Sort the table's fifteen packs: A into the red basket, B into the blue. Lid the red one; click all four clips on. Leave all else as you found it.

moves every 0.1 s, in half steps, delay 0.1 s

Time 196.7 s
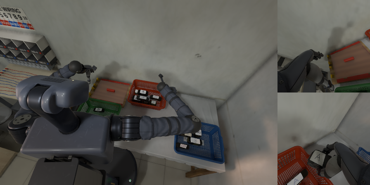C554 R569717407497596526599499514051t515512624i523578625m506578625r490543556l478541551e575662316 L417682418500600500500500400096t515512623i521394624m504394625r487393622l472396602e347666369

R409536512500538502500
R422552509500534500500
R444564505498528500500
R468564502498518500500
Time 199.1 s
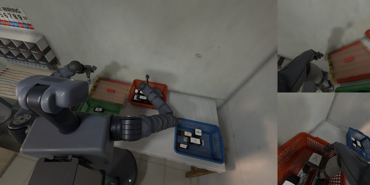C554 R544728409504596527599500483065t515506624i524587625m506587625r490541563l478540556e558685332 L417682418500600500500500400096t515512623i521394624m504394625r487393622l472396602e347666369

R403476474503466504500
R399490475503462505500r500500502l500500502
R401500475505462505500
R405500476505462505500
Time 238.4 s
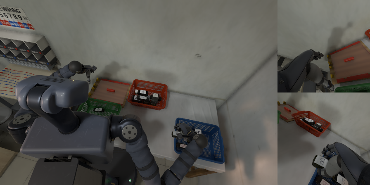C554 R576718322475597503512500599042t513513625i523581626m508559627r490543556l478542551e531690245 L417682418500600500500500400096t515512623i521394624m504394625r487393622l472396602e347666369

R572556451500516500500
R547574468500510500500
R522580486
R505574495
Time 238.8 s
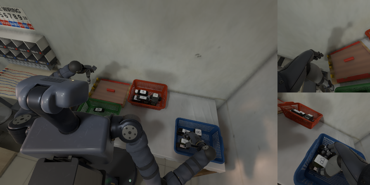C554 R589730313475597506522500598042t515513625i523581626m507559627r490543556l478542551e531691246 L417682418500600500500500400096t515512623i521394624m504394625r487393622l472396602e347666369

R500562500
R498546500
R498532500
R500518500
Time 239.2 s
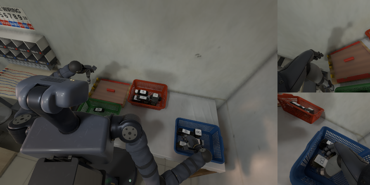C554 R589742312475597505522500598042t515513625i523581626m507559627r490543556l478542551e530695249 L417682418500600500500500400096t515512623i521394624m504394625r487393622l472396602e347666369

R500506500
hold
Rm498483491
Rt500514498m499486493
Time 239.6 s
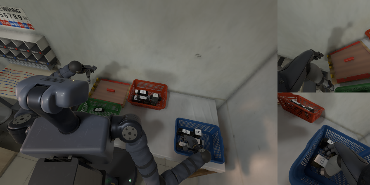C554 R589744313475597505522500598042t515513625i523581626m507559627r490543556l478542551e529695250 L417682418500600500500500400096t515512623i521394624m504394625r487393622l472396602e347666369

Rt500505500m500495498
R500502500t499499500i500501500m501501500
Rt499498500i500502500m500502500
Rt499497500i500504500m500503500
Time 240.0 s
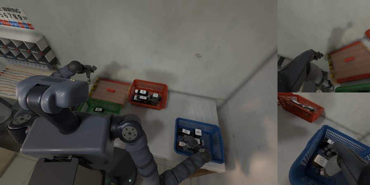C554 R589744312475597505522500598044t516512625i523581626m506561627r490543556l478542551e529695250 L417682418500600500500500400096t515512623i521394624m504394625r487393622l472396602e347666369

Rt500496500i500505500m500504500
R500496500t500491500i500511500m500517499r500500503l500499501
R500480500t500485499i500518499m500531498r500498506l501498505
R498458500t500480498i501518498m500530500r500499504l500498504
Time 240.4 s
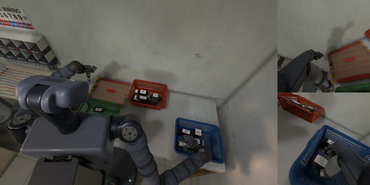C554 R589743313475597505522500598062t515505625i523591626m507572627r490543557l478541551e529695250 L417682418500600500500500400096t515512623i521394624m504394625r487393622l472396602e347666369

R493438505m500526499r500498505l501499506
R485426515500498498500t500494499r500499504
R466426535t500501500r500498503l501499504
R447434553500498498500i500499500r500500502l500500502
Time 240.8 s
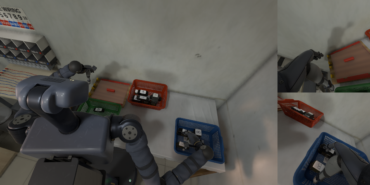C554 R587730315476597505521500598096t515488623i524606624m507603626r490541564l479540558e530692247 L417682418500600500500500400096t515512623i521394624m504394625r487393622l472396602e347666369

R434454566500498498500i500498501r500500502l500500501
R425474576500498498500
R422488581499498496500
R422496581499496496500
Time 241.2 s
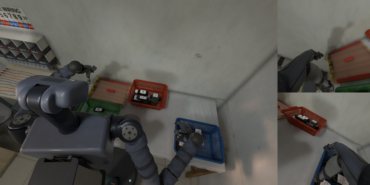C554 R573721330478598504520501598096t515490623i524604625m507604625r490540566l479539559e529692247 L417682418500600500501500400096t515512623i521394624m504394625r487393622l472396602e347666369

R422498579
R422500579502498498500
R422500579501498496500e509530543
R422498579499496496500e512532551
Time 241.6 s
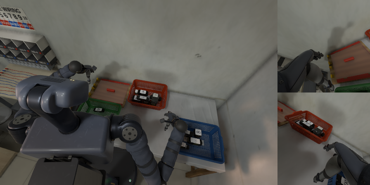C554 R556721347481598503518501598096t515490623i524604625m507604625r490540566l479539559e530697252 L417682418500600500500500400096t515512623i521394624m504394625r487393622l472396602e347666369

R419498575499496496500
R414500572501496496500
R411500567501496496500
R408498561499498496500
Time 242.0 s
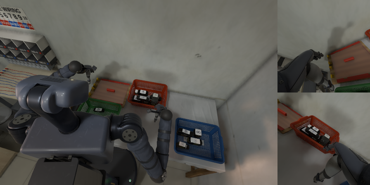C554 R538721363484599502515500599096t515490623i524604625m507604625r490540566l479539559e533703264 L417682418500600500500500400096t515512623i521394624m504394625r487393622l472396602e347666369

R405498556499498496500
R402500552501496494500
R397500545501496494500e472536573
R393500536499496496500
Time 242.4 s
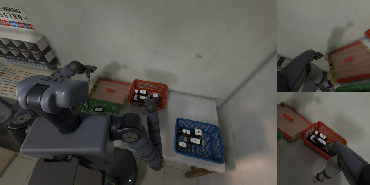C554 R518721375488599501513500599096t515490623i524604625m507604625r490540566l479539559e533710279 L417682418500600500501500400096t515512623i521394624m504394625r487393622l472396602e347666369

R391498528499496496500
R392500521499496496500
R391500514499496496500
R389500506499496496500
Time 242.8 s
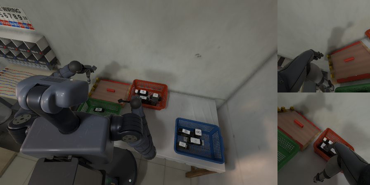C554 R495721381492600500511501599096t515490623i524604625m507604625r490540566l479539559e524717293 L417682418500600500501500400096t515512623i521394624m504394625r487393622l472396602e347666369

R388498500e445516543
R387498494502496498500e460508547
R390500489501496496500e474502554
R391502485499496496500e459502551
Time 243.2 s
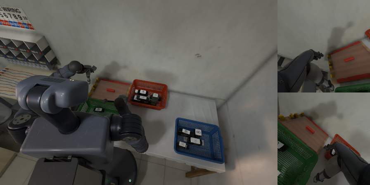C554 R470721380495600501508500600096t515490623i524604625m507604625r490540566l479539559e512720303 L417682418500600500501500400096t515512623i521394624m504394625r487393622l472396602e347666369

R391502483499496496500e436504537
R389502483e421504524
R389508483500498498500e422500516
R393518485499496496500e437496523
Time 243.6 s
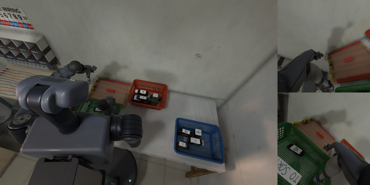C554 R447721377498600500506500600096t515490623i524604625m507604625r490540566l479539559e500721312 L417682418500600500500500400096t515512623i521394624m504394625r487393622l472396602e347666369

R407532486e465492527
R424546489500498498500e489492535
R449554492e502496520
R471556496e506502499
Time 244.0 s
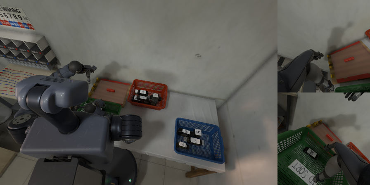C554 R428729374501600500505500600096t515490623i524604625m507604625r490540566l479539559e491720318 L417682418500600500501500400096t515512623i521394624m504394625r487393622l472396602e347666369

R485548497
R493536497
R498520498
hold
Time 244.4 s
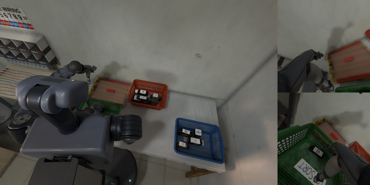C554 R425738374501600500505500600096t515490623i524604625m507604625r490540566l479539559e492720317 L417682418500600500500500400096t515512623i521394624m504394625r487393622l472396602e347666369

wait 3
Rt500498500i500502499m500502500
R500504500
R500514502
R500526502
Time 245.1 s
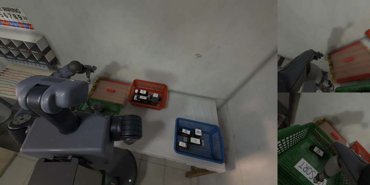C554 R425739374500600500505500600096t515488623i524605624m507606626r490540566l479539559e492720316 L417682418500600500500500400096t515512623i521394624m504394625r487393622l472396602e347666369

R500530502
R500530500
R500524500
R502518500
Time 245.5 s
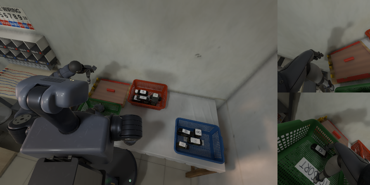C554 R425745374500600500505500600096t515488623i524606624m507606625r490540566l479539559e494720315 L417682418500600500500500400096t515512623i521394624m504394625r487393622l472396602e347666369

R500510500
hold
hold
hold
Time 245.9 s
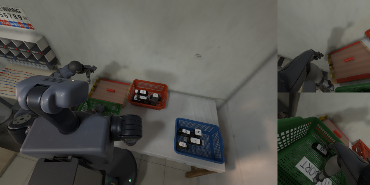C554 R425747374500600500505500600096t515488623i524606624m507607625r490540566l479539559e494721314 L417682418500600500500500400096t515512623i521394624m504394625r487393622l472396602e347666369

hold
hold
hold
R499502496m499500500
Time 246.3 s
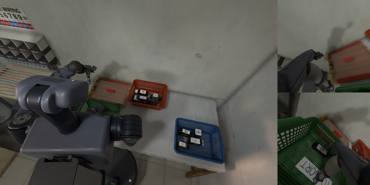C554 R425747374500600501505499600096t515488623i524606624m507607625r490540566l479539559e494721314 L417682418500600500500500400096t515512623i521394624m504394625r487393622l472396602e347666369

R495502493
R487504486
R480504480m500498501
R475502474
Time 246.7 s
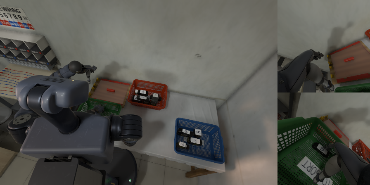C554 R424747373500600501505499600096t515488623i524606624m505608625r490540566l479539559e493721314 L417682418500600500500500400096t515512623i521394624m504394625r487393622l472396602e347666369

R474502473m501497501
R476504474
R480504480m502496501
R485504485
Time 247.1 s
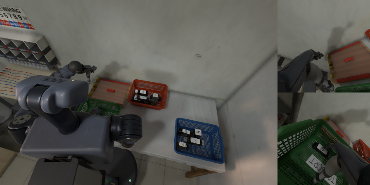C554 R419747368500600501505499600096t515488623i524606624m505608625r490540566l479539559e489721311 L417682418500600500500500400096t515512623i521394624m504394625r487393622l472396602e347666369

hold
Rm501496501
R500504498
hold
R500498498i500497501m500497500
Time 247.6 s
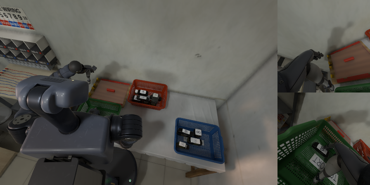C554 R417747366500600501505499600096t515488623i524606624m507607625r490540566l479539559e488721310 L417682418500600500500500400096t515512623i521394624m504394625r487393622l472396602e347666369

R500482500t500505502i500494502m500496501r500500499e503496524
R499466506t500512503i499491503m500493501r500500497l500500498e503492548
R496462529498502500500t500518504i499490503m500491501e498486570
R493468546496504501500t500498499i500502499m500500499r500500501l500500501e493480579
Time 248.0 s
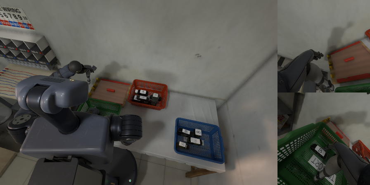C554 R417743367500600500505500600089t515496625i523599626m507601626r490540564l479539558e489720315 L417682418500600500500500400096t515512623i521394624m504394625r487393622l472396602e347666369

R492482553m500503499e496478574
R493498548498502500500e500480559
R494510534t500496499e503486538
R498514519e504492522
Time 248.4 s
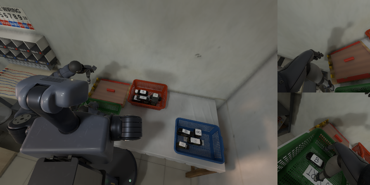C554 R415740378500600498507502600093t515492624i523598627m507602625r490540566l479539560e488716330 L417682418500600500500500400096t515512623i521394624m504394625r487393622l472396602e347666369

R499510506e504498509
R500504502
hold
hold
hold
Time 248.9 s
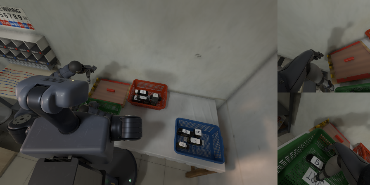C554 R415742379500600499507501600094t515491624i523598627m507603625r490540566l479539560e489715333 L417682418500600500501500400096t515512623i521394624m504394625r487393622l472396602e347666369

Rt500507501i500501499m500494501e503496505
R500502500i500501499
R500502500t500506500i500502498m500495500e504496509
R500502498500502500500t500504499i501504498m500496499e502498508
R495512495500510500500t500504500i501504498m500496500e495496507
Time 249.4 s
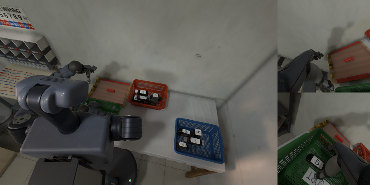C554 R415742379500600499507501600083t515498625i523595627m507597626r490540566l479539560e489714334 L417682418500600500500500400096t515512623i521394624m504394625r487393622l472396602e347666369

R492526491500514500500t500505500i501504498m500495500e490494510
R492532491500510500500t500506500i500509497m500495500e497492515
R495534495m500495500e504492518
R498530498500502500500t500505500m500495500e507492517
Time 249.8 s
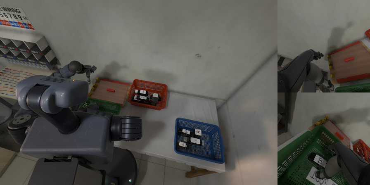C554 R414747378500600499514501599075t515504624i524596627m507591625r490540566l479539560e488713336 L417682418500600500500500400096t515512623i521394624m504394625r487393622l472396602e347666369

R502522500t500505500m500495500e507494513
R500510500t500505500m500495500e504498507
Rt500504500m500495500
Rt500504500m500495500
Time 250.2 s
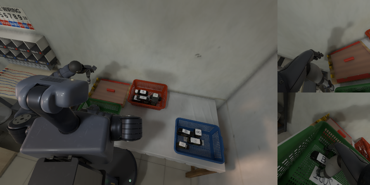C554 R413752378500600499515501599068t515510624i523599626m507585625r490540566l479539560e489712339 L417682418500600500500500400096t515512623i521394624m504394625r487393622l472396602e347666369

Rt500504500m500495500
Rm500495500
Rt499503500m500495500
Rt499503500m500495500
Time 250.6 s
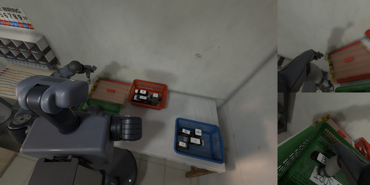C554 R413752378500600499515501599061t516514624i523600626m506580625r490540566l479539560e489712339 L417682418500600500500500400096t515512623i521394624m504394625r487393622l472396602e347666369

Rt500503500m500495500
Rt500503500m500495500
Rm500495500
Rt500502500m500495500
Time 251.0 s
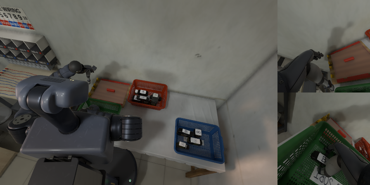C554 R413752377500600499515501599054t515517624i523600626m506573625r490540566l479539560e489712339 L417682418500600500500500400096t515512623i521394624m504394625r487393622l472396602e347666369

Rt500502500m500495500
Rt500502500m500495500
Rt500502500m500495500
Rt500503500m500495500
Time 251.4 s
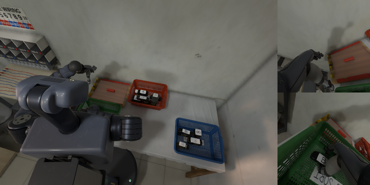C554 R413752377500600499515501599049t515520624i523600626m506567625r490540566l479539560e489712339 L417682418500600500500500400096t515512623i521394624m504394625r487393622l472396602e347666369

Rt500501500i501503499m500499500
Rt500507498i500499500m500497498r500500498l500500498
Rt501514497i500496501m499494497r500500497l501500497
Rt501516497i500496501m499492497
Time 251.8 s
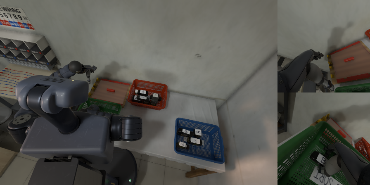C554 R413752377500600499515501599047t515520624i523599626m507566625r490540566l478539559e489712339 L417682418500600500500500400096t515512623i521394624m504394625r487393622l472396602e347666369

Rm500490496r500500497l501501497
R500498500m500489496r500500497
R500480500t498512497i500499500m500487495l500500498e504490518
R500458500r500500497l500500498e503480534
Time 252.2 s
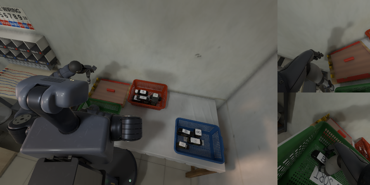C554 R413751378500600499515501599041t517524624i523594628m506567625r490540561l479540555e489712339 L417682418500600500500500400096t515512623i521394624m504394625r487393622l472396602e347666369

R500434500t498511497i500499500m500488496l500500498e495484525
R504418499e489490515
R516406501i500503499r500501498l500501498e495490517
R531408500e502494510
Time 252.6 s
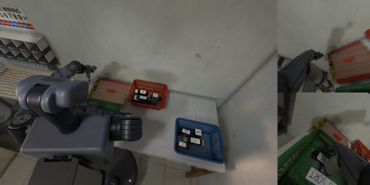C554 R414739377500600499515501599039t516524624i523589629m507567626r490540559l479540553e489709344 L417682418500600500500500400096t515512623i521394624m504394625r487393622l472396602e347666369

R547432501500504500500e494528448
R557462501500508500500r499501499l500501499e490548406
R563480500500512498500e490544406
R574484502500514498500e500532420
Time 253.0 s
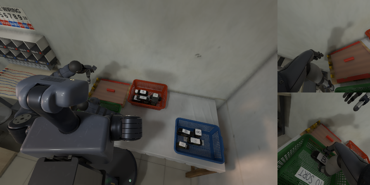C554 R423724378499600498518502598038t516524624i523588629m507567626r490541557l478541552e488713336 L417682419500600500500500400096t515512623i521394624m504394625r487393622l472396602e347666369

R592492502500516498500t498512498r500501499e521526431
R607498503502518498500e539520441
R613500502502520498500e549516449
R614500500500522500500e553510457
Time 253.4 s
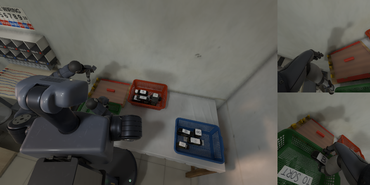C554 R441721378499600498529502596039t516524624i523588629m507567626r490542556l478542551e491719321 L417682418500600500501500400096t515512623i521394624m504394625r487393622l472396602e347666369

R612500500500522498500e556508464
R611502502500522498500
R611502502500522498500
R613500502500524500500
